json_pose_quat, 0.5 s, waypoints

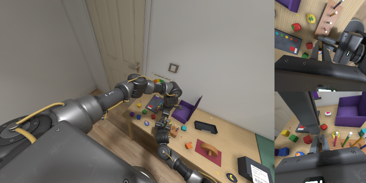R 560 27 107, 85 16 -50, 18 -98 0, 11. L 563 28 168, 0 0 -100, -100 -9 0, 12. Base. Camera 122 38 828, 63 33 -70, 47 -88 0
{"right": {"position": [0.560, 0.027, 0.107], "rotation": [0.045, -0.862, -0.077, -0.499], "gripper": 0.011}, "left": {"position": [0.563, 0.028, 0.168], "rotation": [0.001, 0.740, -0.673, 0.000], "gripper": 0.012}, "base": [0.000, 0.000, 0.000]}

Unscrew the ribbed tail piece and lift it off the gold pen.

{"right": {"rotation": [0.045, -0.863, -0.077, -0.498], "gripper": 0.006}, "left": {"position": [0.563, 0.028, 0.169], "rotation": [-0.002, 0.984, -0.178, 0.000], "gripper": 0.007}}
